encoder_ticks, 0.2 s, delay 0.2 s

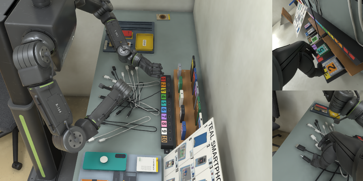R joints 21 27 -59 111 63 -68 -13, 279 31 29, -38 7 -92, 19 98 -1, 14, tips 14 21 91, 14 58 92, 5 36 62, -8 34 56, -18 33 50. L joints 24 52 -71 113 -59 -38 22, 504 146 107, 96 22 -14, -23 97 0, 13, tips 14 -22 90, 14 -57 92, 5 -37 62, -8 -34 55, -18 -33 50. Torso joints 795. Base. Camera 492 -991 1109, -7 70 -71, 99 11 0
2286,2359,1379,3313,2760,1277,1897,14,14,21,91,14,58,92,5,36,62,-8,34,56,-18,33,50,2326,2636,1245,3339,1377,1617,2299,13,14,-22,90,14,-57,92,5,-37,62,-8,-34,55,-18,-33,50,795,0,0,2048

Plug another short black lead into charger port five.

2290,2354,1372,3300,2785,1278,1884,13,14,21,91,14,57,92,5,36,62,-8,34,55,-17,33,50,2326,2636,1245,3340,1378,1617,2298,13,14,-22,90,13,-58,91,5,-37,63,-9,-34,55,-18,-32,50,794,0,0,2048
